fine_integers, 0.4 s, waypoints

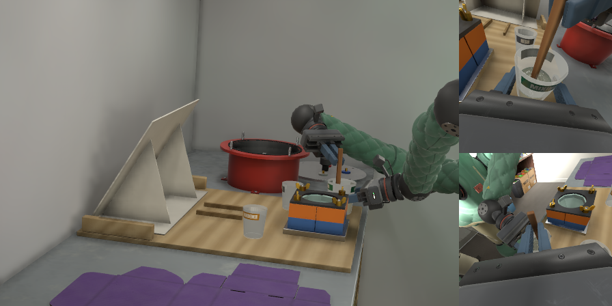R 609 -466 151, -18 91 -37, 98 20 0, 11. L 601 -449 50, 82 -47 -32, -50 -87 0, 67. Base. Camera 1300 1447 576, -20 -96 -21, -98 19 7
60854,-46562,15097,-13045,-15933,-8894,1070,60062,-44911,5047,22574,-6088,16144,6746,0,0,0

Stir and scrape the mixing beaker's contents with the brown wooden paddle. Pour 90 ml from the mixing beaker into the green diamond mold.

58624,-48414,15130,-13049,-15984,-8861,17,60052,-44895,5088,22620,-6082,16056,6400,7,-3,-4
